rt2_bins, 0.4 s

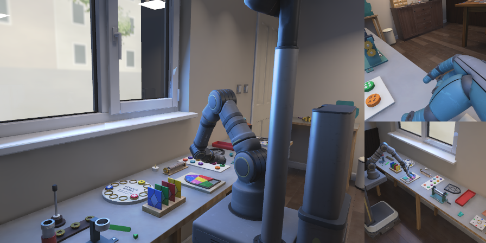R 387 -358 91, 44 -66 -61, -83 -55 0, 36, tips 13 6 105, 13 73 105, 6 36 62. Base. Camera -242 812 524, 59 -79 -16, -80 -60 2

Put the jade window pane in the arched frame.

0 103 100 113 126 127 215 139 128 128 128 128 128 128 128 128 128 128 128 128
